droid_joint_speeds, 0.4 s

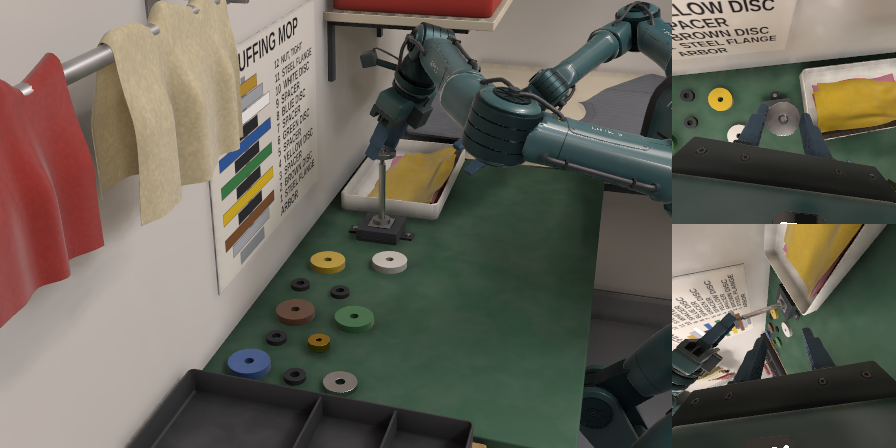R joints 104 69 -115 133 -135 21 -44, 448 -122 113, 59 66 -46, -31 -35 -89, 50. L joints 105 16 -92 81 85 -76 -134, 573 3 166, 41 -15 -90, -34 -94 0, 45. Torso joints 277. Base. Camera 229 1330 700, 28 -85 -44, -95 -30 -1

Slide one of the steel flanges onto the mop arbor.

[0.01, 0.00, 0.00, 0.00, 0.01, 0.00, 0.00, 0.54, -0.01, 0.01, -0.08, 0.03, -0.01, 0.09, 0.03, 0.63, -0.002, 0.000, 0.000, 0.000]
